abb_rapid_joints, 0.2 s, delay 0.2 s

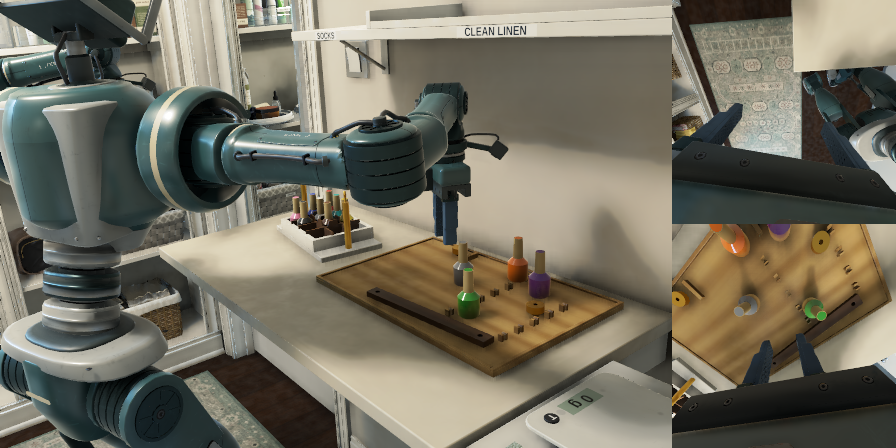R joints 83 101 -78 116 -86 94 63, 303 -478 130, -1 0 -100, -74 -67 1, 34. L joints 145 74 -119 133 -63 98 -162, 290 282 231, 0 0 -100, -64 -77 0, 110. Torso joints 403. Base. Camera -594 -876 483, 78 53 -32, 54 -84 -8
T_ROB_R: MoveAbsJ [82.7,101.0,-78.1,115.7,-86.4,94.3,62.9], vmax, fine, tool0;
T_ROB_R: g_MoveTo 33.9;
T_ROB_L: MoveAbsJ [144.9,74.0,-118.9,133.5,-63.2,98.3,-161.8], vmax, fine, tool0;
T_ROB_L: g_MoveTo 110.0;
Set_torso [403.4];
Set_base [0.0,0.0,0.0];

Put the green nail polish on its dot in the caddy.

T_ROB_R: MoveAbsJ [85.0,108.3,-82.7,112.3,-87.6,92.5,52.0], vmax, fine, tool0;
T_ROB_L: MoveAbsJ [144.8,74.0,-119.0,133.6,-63.4,98.1,-161.8], vmax, fine, tool0;
Set_torso [404.7];
